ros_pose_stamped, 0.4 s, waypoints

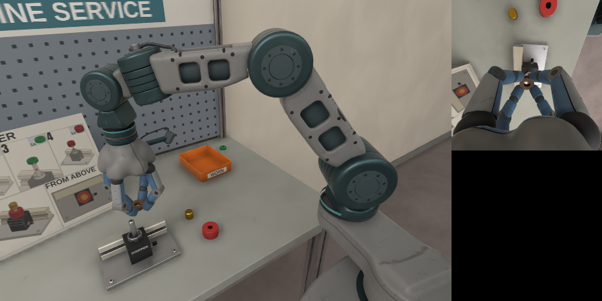R 489 325 148, 3 0 -100, -73 68 -2, 23, tips 0 -21 157, 21 0 157, 0 22 157, -22 0 156. Base. Camera -11 397 515, 75 -46 -47, -54 -84 -4
pose: {position: {x: 0.4892, y: 0.3253, z: 0.1481}, orientation: {x: -0.400, y: 0.916, z: -0.005, w: 0.015}}
gripper: {position: 0.0234}
thumb: {thumb_x: 0.0000, thumb_y: -0.0205, thumb_z: 0.1571}
index: {index_x: 0.0208, index_y: 0.0000, index_z: 0.1573}
middle: {middle_x: 0.0000, middle_y: 0.0218, middle_z: 0.1566}
ring: {ring_x: -0.0217, ring_y: 0.0000, ring_z: 0.1563}
base: {forward: 0.0000, left: 0.0000, turn_left: 0.000}

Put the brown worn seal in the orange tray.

pose: {position: {x: 0.5138, y: 0.2308, z: 0.1450}, orientation: {x: -0.399, y: 0.914, z: -0.028, w: 0.069}}
gripper: {position: 0.0086}
thumb: {thumb_x: 0.0000, thumb_y: -0.0140, thumb_z: 0.1547}
index: {index_x: 0.0103, index_y: -0.0010, index_z: 0.1528}
middle: {middle_x: 0.0010, middle_y: 0.0129, middle_z: 0.1531}
ring: {ring_x: -0.0139, ring_y: -0.0010, ring_z: 0.1528}
base: {forward: 0.0001, left: 0.0000, turn_left: 0.000}
